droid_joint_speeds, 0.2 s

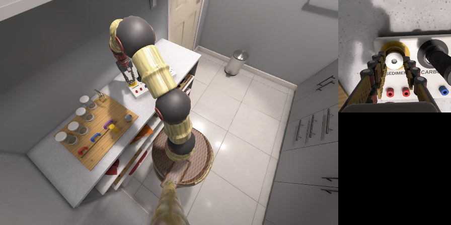R joints 22 20 28 79 0 52 -3, 616 -234 85, 0 0 -100, -32 -95 0, 33. Torso joints 174. Base. Camera 13 136 795, 25 -38 -89, -83 -55 0

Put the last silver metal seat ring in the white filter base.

[0.01, 0.01, 0.01, 0.00, 0.00, -0.02, -0.01, 0.79, 0.000, 0.000, 0.000, 0.00]
